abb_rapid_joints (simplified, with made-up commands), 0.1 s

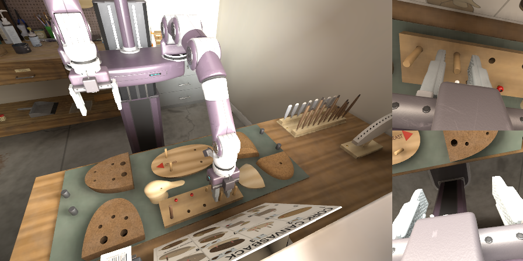R joints -11 1 25 125 0 29 11, 322 -138 312, 0 0 -100, 0 -100 0, 94. L joints -1 80 9 51 -1 33 1, 613 178 65, 14 0 -99, -1 -100 0, 34. Torso joints 866. Base. Camera 879 -44 644, -69 30 -65, 36 93 4
T_ROB_R: MoveAbsJ [-11.1,1.1,24.8,125.2,0.0,28.9,11.2], v10, fine, tool0;
T_ROB_R: g_MoveTo 94.0;
T_ROB_L: MoveAbsJ [-1.3,79.6,8.5,50.6,-0.7,33.4,1.4], v10, fine, tool0;
T_ROB_L: g_MoveTo 34.1;
Set_torso [866.2];
Set_base [0.0,0.0,0.0];

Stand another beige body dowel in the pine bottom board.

T_ROB_L: MoveAbsJ [-1.4,80.0,8.5,50.3,-0.7,33.0,1.5], v40, fine, tool0;
Set_base [0.1,-0.2,0.0];
